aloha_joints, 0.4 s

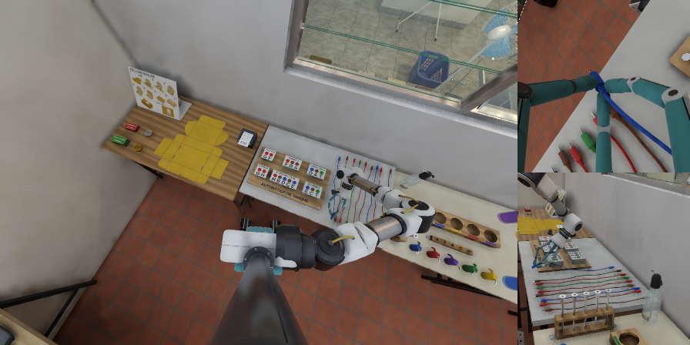R joints 73 72 -115 99 105 -83 35, 225 -451 77, -66 16 -74, 72 -17 -68, 6, tips 0 -15 200, 6 4 200, -6 4 200. Torso joints 522. Base. Camera 29 -8 1219, 36 3 -93, 8 -100 -1
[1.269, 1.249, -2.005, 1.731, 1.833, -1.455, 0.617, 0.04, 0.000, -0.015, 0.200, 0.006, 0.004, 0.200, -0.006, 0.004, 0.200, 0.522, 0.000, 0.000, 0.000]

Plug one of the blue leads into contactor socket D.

[1.278, 1.252, -1.999, 1.734, 1.840, -1.473, 0.620, 0.00, 0.000, -0.008, 0.198, 0.003, -0.001, 0.199, -0.004, -0.001, 0.199, 0.522, 0.000, 0.000, 0.000]
